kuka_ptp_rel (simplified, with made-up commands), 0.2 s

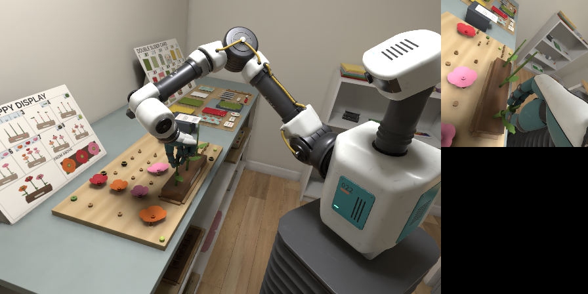R joints -16 135 97 -62 98 -18, 345 -427 154, -3 -4 -100, -89 -45 5, 11, tips 15 34 125, 24 60 125, 6 61 125, -10 41 61, -22 40 55. Torso joints 227. Base. Camera 653 218 618, -51 -71 -49, -84 53 11

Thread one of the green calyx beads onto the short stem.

GRIP(14.8)
SET_thumb({thumb_x -0.1, thumb_y -4.3, thumb_z 0.2})
SET_index({index_x 0.1, index_y 4.1, index_z 0.1})
SET_middle({middle_x 0.0, middle_y 3.1, middle_z 0.1})
